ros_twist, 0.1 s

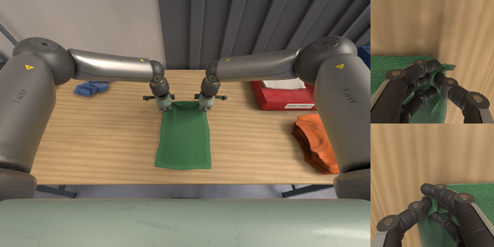R 660 -102 849, 34 0 -94, -94 0 -34, 4, tips 0 -9 144, 23 -6 143, 0 12 146, -23 1 145. L 657 103 848, 34 0 -94, 94 -1 34, 3, tips 0 11 144, 23 0 145, 0 -10 146, -23 2 145. Base. Head 0 57. Camera 127 0 1493, 54 0 -84, 0 -100 0

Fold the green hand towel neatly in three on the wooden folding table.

right_twist: {linear: {x: 0.013, y: -0.002, z: -0.001}, angular: {x: 0.00, y: 0.00, z: 0.00}}
right_gripper: {position: 0.000}
right_thumb: {thumb_x: 0.000, thumb_y: 0.000, thumb_z: 0.000}
right_index: {index_x: 0.000, index_y: 0.000, index_z: 0.000}
right_middle: {middle_x: 0.000, middle_y: 0.000, middle_z: 0.000}
right_ring: {ring_x: 0.000, ring_y: 0.000, ring_z: 0.000}
left_twist: {linear: {x: 0.011, y: -0.001, z: -0.002}, angular: {x: 0.00, y: 0.00, z: 0.00}}
left_gripper: {position: 0.000}
left_thumb: {thumb_x: 0.000, thumb_y: 0.000, thumb_z: 0.000}
left_index: {index_x: 0.000, index_y: 0.000, index_z: 0.000}
left_middle: {middle_x: 0.000, middle_y: 0.000, middle_z: 0.000}
left_ring: {ring_x: 0.000, ring_y: 0.000, ring_z: 0.000}
cmd_vel: {linear: {x: 0.000, y: 0.000}, angular: {z: 0.00}}
head: {pan: 0.00, tilt: 0.00}
